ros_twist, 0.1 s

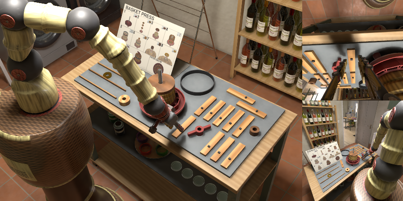R 327 -468 66, 45 -9 -89, 21 98 1, 39. Base. Camera -622 -974 1315, 59 39 -71, 49 -87 -7

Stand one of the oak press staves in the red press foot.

twist: {linear: {x: -0.005, y: -0.006, z: -0.077}, angular: {x: 0.00, y: 0.00, z: 0.00}}
gripper: {position: 0.039}
cmd_vel: {linear: {x: 0.000, y: 0.000}, angular: {z: 0.00}}
